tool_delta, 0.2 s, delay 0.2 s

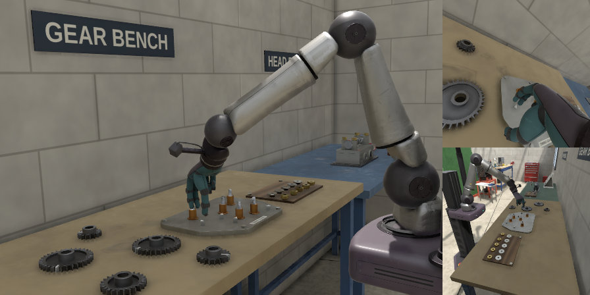R -67 309 1105, -1 100 2, -41 -2 91, 56, tips 14 11 124, 23 82 126, 6 82 126, -10 41 64, -22 40 58. Base. Camera 1241, 0 14 99, 100 3 0

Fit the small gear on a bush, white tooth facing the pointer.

R521384511502500488501t500500500i500501500m500500500r500499502l501500501
